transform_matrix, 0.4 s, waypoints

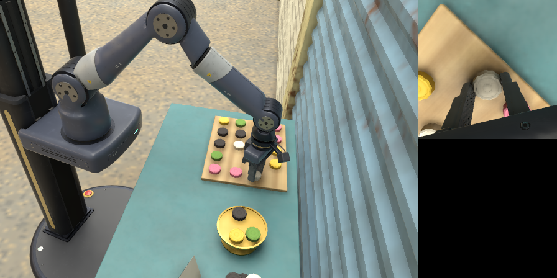R 599 74 31, -1 1 -100, -28 -96 -1, 36. Base. Camera 699 -669 792, -25 71 -65, 93 37 5
matrix: 0.960 -0.280 -0.006 0.599 -0.280 -0.960 0.008 0.074 -0.008 -0.006 -1.000 0.031; gripper: 0.036
base: 0.000 0.000 0.000

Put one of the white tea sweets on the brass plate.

matrix: 0.852 -0.523 -0.003 0.627 -0.523 -0.852 0.010 -0.042 -0.008 -0.007 -1.000 0.089; gripper: 0.034
